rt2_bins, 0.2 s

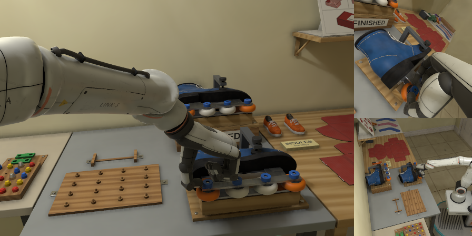R 494 -179 89, 1 0 -100, 57 -82 0, 16, tips 23 39 155, 25 90 156, 8 62 106, -14 57 94, -30 56 85. Base. Camera -110 -239 516, 90 20 -38, 19 -98 -5

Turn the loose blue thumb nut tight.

0 118 135 128 128 128 128 234 129 129 128 128 128 128 128 128 128 128 128 128 128 128 128 128 128 128
